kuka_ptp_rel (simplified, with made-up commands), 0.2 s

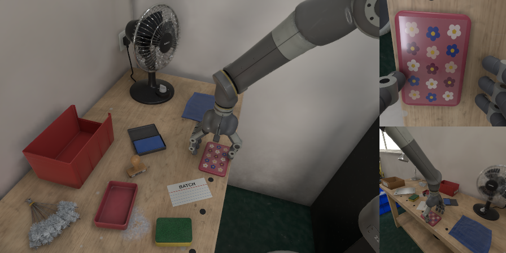R joints 49 41 -13 102 4 43 -50, 350 -476 30, 2 -1 -100, 85 -52 3, 101, tips 0 -64 175, 30 61 178, 0 61 178, -30 61 178. Torso joints 823. Camera 635 71 660, -24 -71 -66, -96 26 8

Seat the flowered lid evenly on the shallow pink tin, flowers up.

PTP_REL {A1 0.19, A2 0.52, A3 0.17, A4 -0.15, A5 0.23, A6 -0.41, A7 -0.04}
GRIP(96.1)
SET_thumb({thumb_x 0.0, thumb_y 6.0, thumb_z 0.8})
SET_index({index_x 0.0, index_y -4.7, index_z 0.1})
SET_middle({middle_x 0.0, middle_y -4.7, middle_z 0.1})
SET_ring({ring_x 0.0, ring_y -4.7, ring_z 0.1})
